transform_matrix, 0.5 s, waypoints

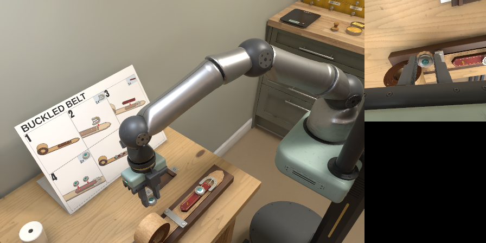R 287 628 102, -15 2 -99, -11 -99 -1, 29. Camera -111 954 818, 50 -57 -66, -75 -66 0
matrix: 0.982 -0.112 -0.150 0.287 -0.110 -0.994 0.023 0.628 -0.152 -0.006 -0.988 0.102; gripper: 0.029

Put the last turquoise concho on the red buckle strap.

matrix: 0.606 0.789 -0.097 0.240 0.780 -0.614 -0.119 0.568 -0.153 -0.003 -0.988 0.112; gripper: 0.000
